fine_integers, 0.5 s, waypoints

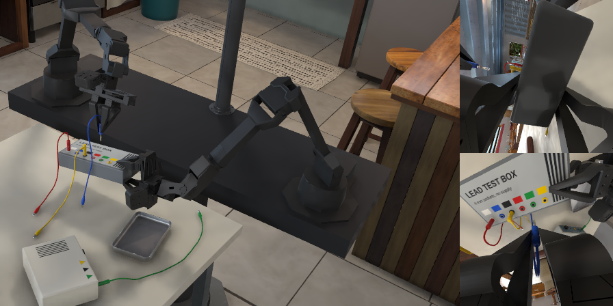R 402 -40 209, 40 8 -91, 0 100 8, 8. L 393 19 100, -2 -99 -15, 5 15 -99, 41. Camera 1411 761 1010, -77 -33 -55, -47 87 13
40216,-4011,20920,279,27319,1133,765,39348,1946,10031,835,23696,-20369,4108

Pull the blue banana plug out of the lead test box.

40218,-4005,20927,273,27321,1129,0,38324,1427,8809,754,25558,-19679,3107
